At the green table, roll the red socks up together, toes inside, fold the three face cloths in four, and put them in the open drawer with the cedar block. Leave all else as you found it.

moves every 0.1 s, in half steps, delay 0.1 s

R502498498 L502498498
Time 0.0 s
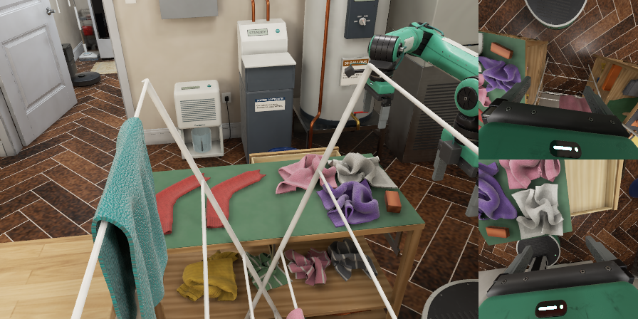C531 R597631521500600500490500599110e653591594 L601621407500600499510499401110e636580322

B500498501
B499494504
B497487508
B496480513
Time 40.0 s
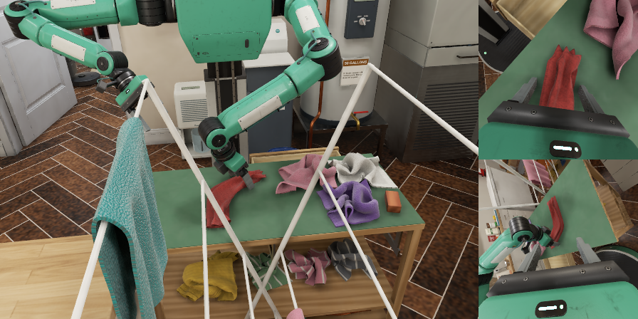C531 R431620505558567454428569510074e323558577 L494670498534591525560500420086e553581519

R504500501500500500500 L502500500
hold
L502500500500500500488
hold
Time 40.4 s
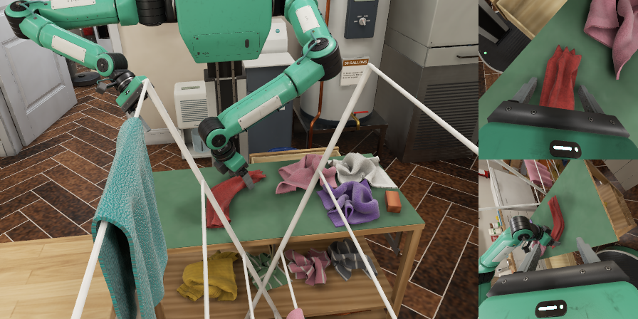C531 R432621505558567454428569510074e323558577 L494670497534591525560500420084e553581519

hold
hold
L501500504500500502489
hold
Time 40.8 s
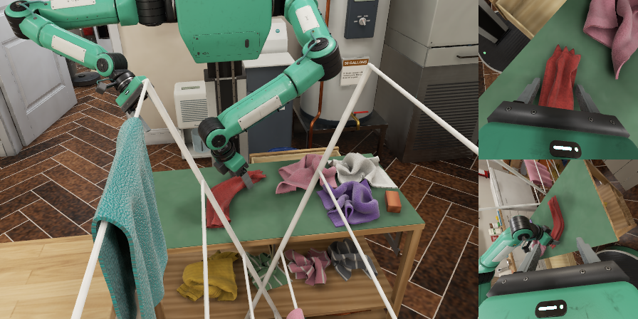C531 R432621505558567454428569510074e323558577 L494670497534591525561499420063e553581519

L501498504502500500500
hold
L501498504500500500490
hold
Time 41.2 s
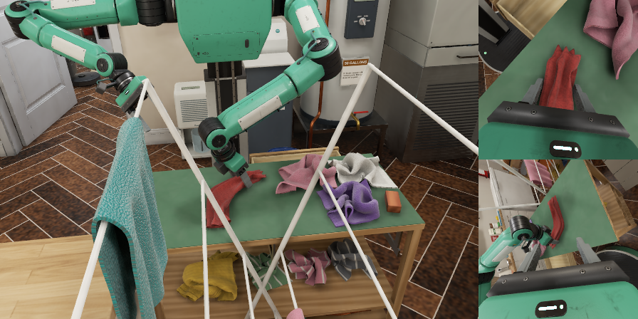C531 R432621505558567454428569510074e323558577 L494670497534591525560500420053e553581519

L502498502500500500497
hold
hold
hold
L502498502500500500490
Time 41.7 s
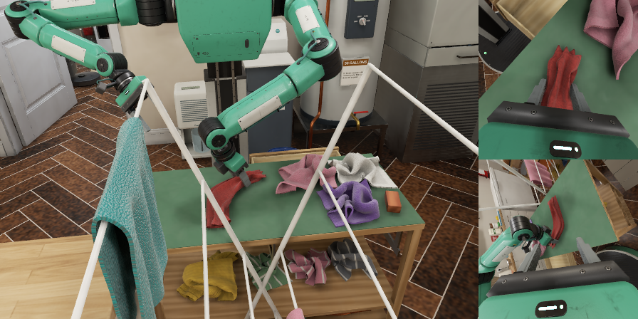C531 R432621505558567454428569510074e323558577 L494670497534591525560500420050e553581519

hold
hold
hold
L502498502500500502490
hold
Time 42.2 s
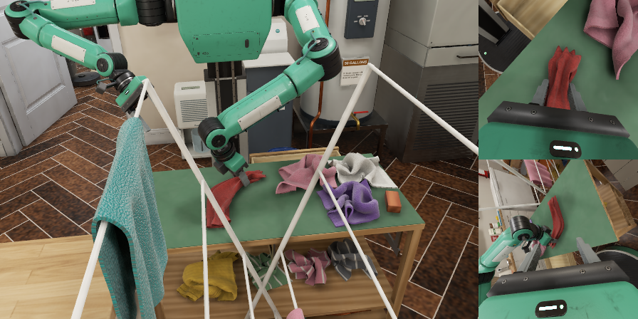C531 R432621505558567454428569510074e323558577 L494670497534591525560500420031e553581519

L502498500500500500497
hold
hold
hold
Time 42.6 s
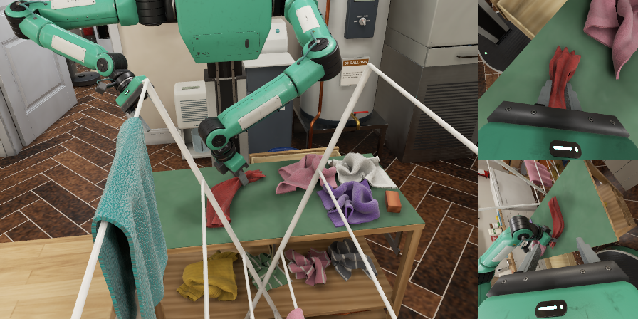C531 R432621505558567454428569510074e323558577 L494670497533591526560500420027e553581519

L502498502500500500490
hold
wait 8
L504498503
hold
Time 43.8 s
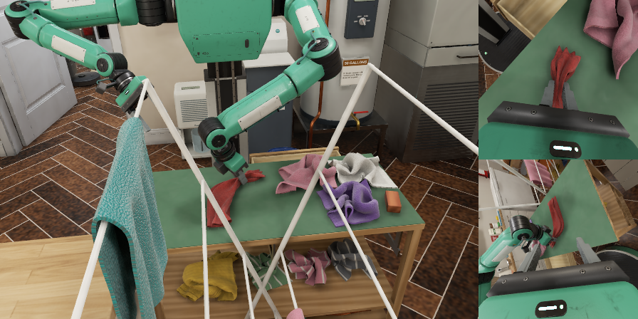C531 R432621505558567454428569510074e323558577 L494670497534591526560500420017e553581519

hold
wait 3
R505498503
R509500506498498498500
R516502510499494496500
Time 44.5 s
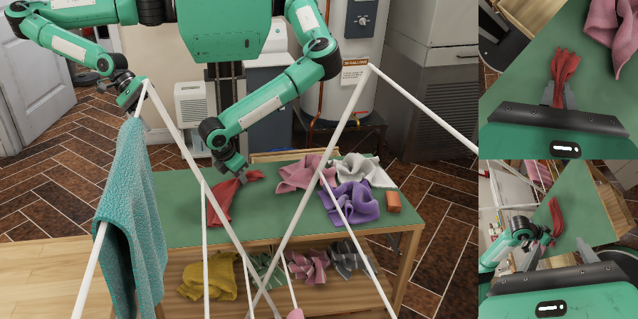C531 R432621505559567454429570509074e323558576 L494670497534591526560500420017e553581519

R522504511501490496500
R528504514501490494500
R533506517500488492500
R541508521498486491500e506516479
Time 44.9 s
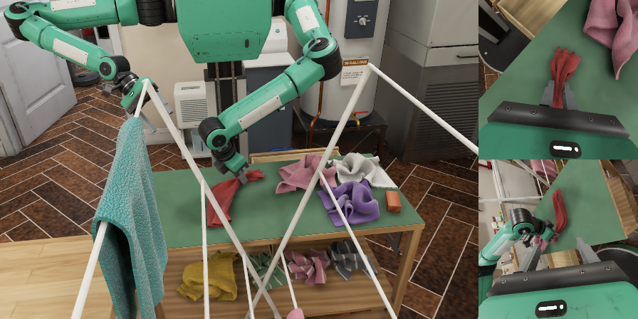C531 R438622507566564460432573504074e324559573 L494670497534591526560500420017e553581519

R546508524498484489500e510520473
R550506527499484485500e512524474
R554504527497484483500e510524473
R557504530498484481500e514530470
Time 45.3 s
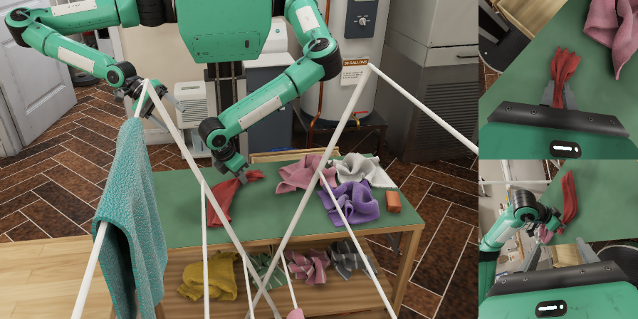C531 R448624512576556467440580495074e326564568 L494670497534591526560500420017e553581519

R559502531498484479500e516536471
R561500533497486477500e517544475
R561498533495488474500e519550477
R559494532495490473500e518550481
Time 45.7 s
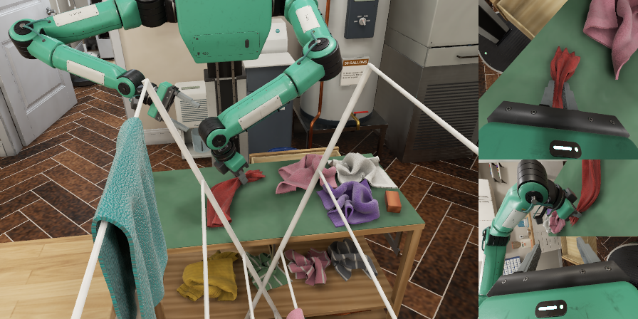C531 R461625519588541475455588488074e330573563 L494670497534591526560500420017e553581519

R557492530496494471500e520556484
R556490528496498471500e523562488
R550488523496502471500e524564495
R545486518496506471500e522566501
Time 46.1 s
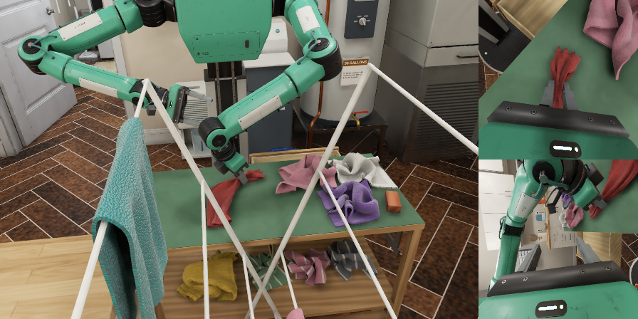C531 R472623524595520476476596484074e334586562 L494670497534591526560500420017e553581519

R538486516496510469500e523568509
R531488510498514471500e523566517
R524490505497518473500e523566525
R515494499499522475500e522566531
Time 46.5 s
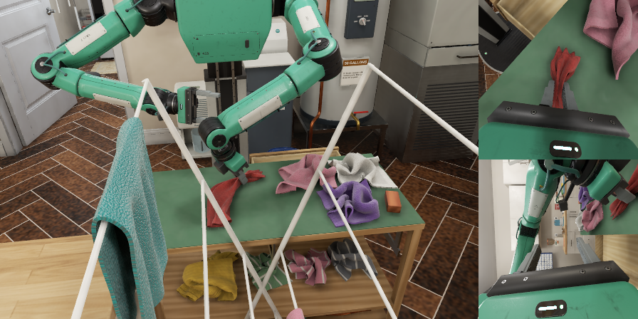C531 R478621525594498467496599483074e339601566 L494670497534591526560500420017e553581519

R507498495501524478500e521562537
R501502494502526482500
R495506493501528484500e521554545
R489512492502528488500
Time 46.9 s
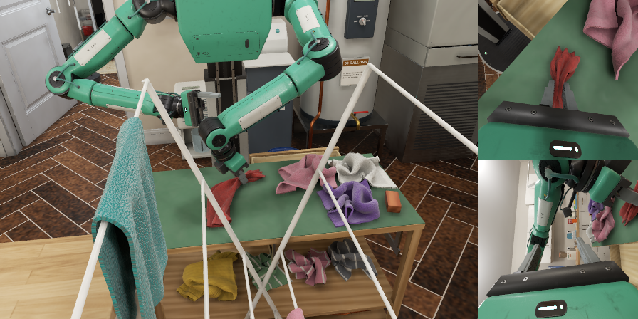C531 R478622524585485449507598484074e343614575 L494670497534591526560500420017e553581519

R486514491504528491500e519544549
R481516492504528493500e518540551
R479520494505528495500e517534548
R480520496505524497500e516528542
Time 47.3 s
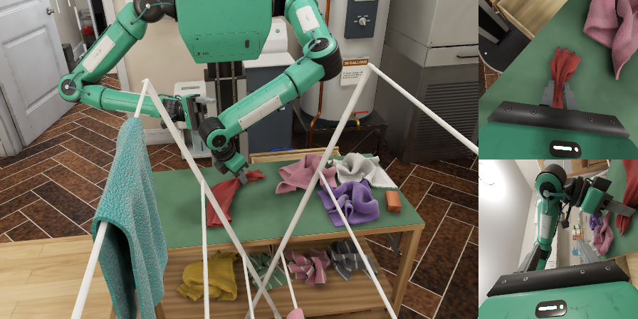C531 R474626521571483432510598485074e347622585 L494670497534591526560500420017e553581518

R480520496505522497500e514524540
R480518496504520499500e513520535
R484516499506516499500e510514531
R487514501504512501500e508512522
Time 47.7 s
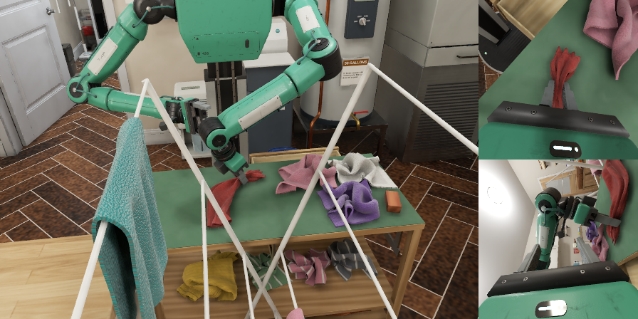C531 R469630520560485422509599488074e349626593 L494670497534591526561500420017e553581519

R491510502502510500500e507508516
R496506501502506500500e504506509
hold
hold
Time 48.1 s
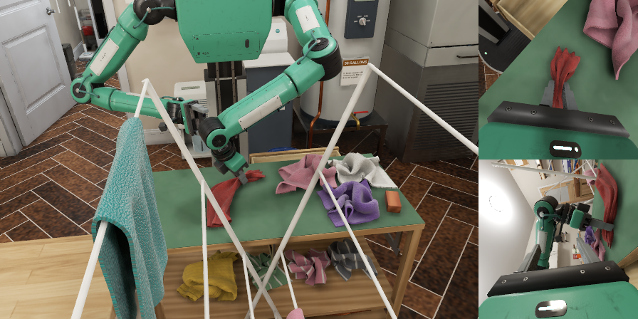C531 R468632520557486419508599489074e350627596 L494670497534591526560500420017e553581519

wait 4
R504498503
hold
hold
R515500499500496500500 L502480500500496500500
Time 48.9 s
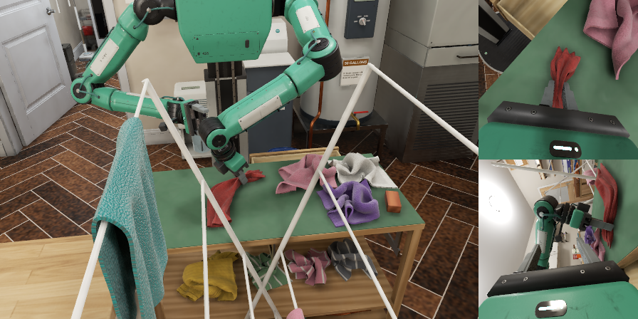C531 R468632520557486419508599489074e350627596 L494670497534591526560500420017e553581518

R526500495500492500500 L503460496500492500500
R530502494500490500500 L503452495500492500500
R530502494500488500500 L501450496500492500500
R530502494500488500500 L501452496500492500500
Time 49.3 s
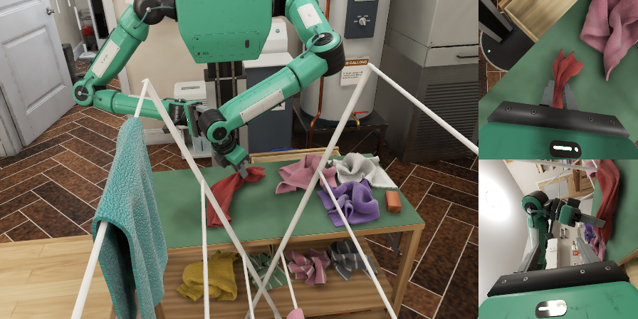C531 R474633519562486423509599490074e353629592 L494661496532591528565500424017e555577518

R530500492500490500500 L501452494500490500500
R530500492500490502500 L501454496500490500500
R530502494500488502500 L501452496500490500500
R528502493500490500500 L503452496500492500500
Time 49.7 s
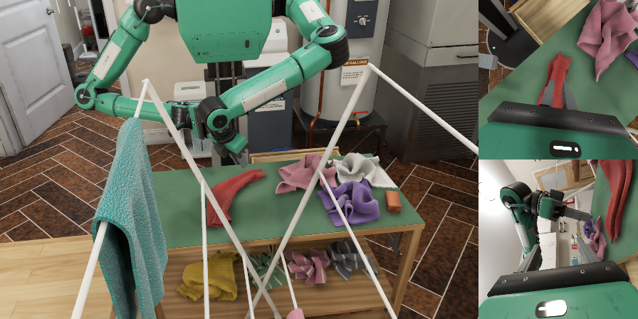C531 R480633517569486428509599490074e356631588 L494650495530591530570500429017e557571517

R528502493500490500500 L503452496500492500500
R530502494500488500500 L501452496500490500500
R530502494500488500500 L501452494500490500500
R528500493500490500500 L501454496500492500500
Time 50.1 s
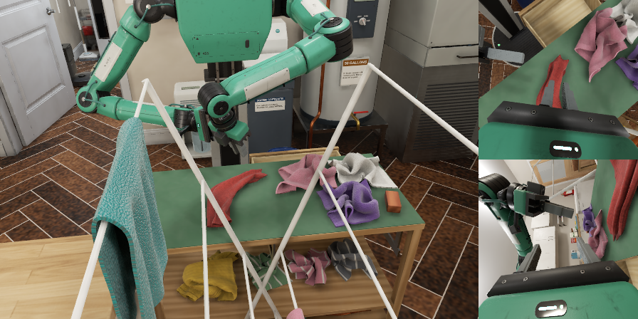C531 R486634515574486434511599491074e359633583 L494640493528591532575500434017e559566516

R528500493500490502500 L503456496500492500500
R517500497 L502472500
hold
R502498502 L502498502
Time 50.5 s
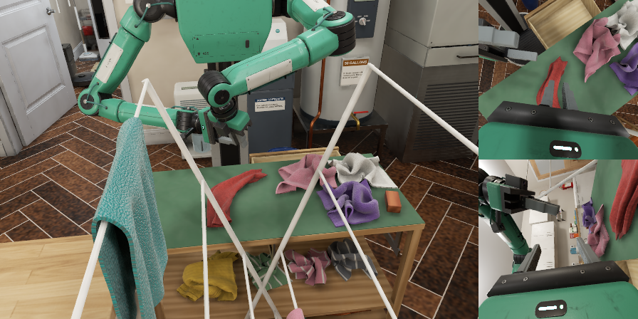C531 R490634513577487438510599492074e361633581 L494634492527591533577500437017e560564516

R502498502
L502504502500500500520
L503528507500508502500
L501554513500518502533
L503568517500522500500
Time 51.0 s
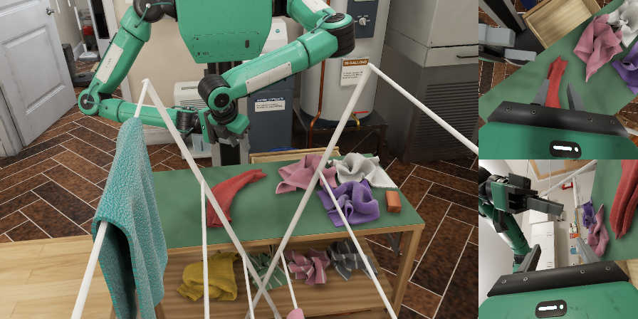C531 R490634513577487437510599492074e361634581 L494641493528591531573501432056e560567517

L501568516498520500519
L501568516498520500500e485530503
L501566516500520500500e481528502
L502556511500512500500
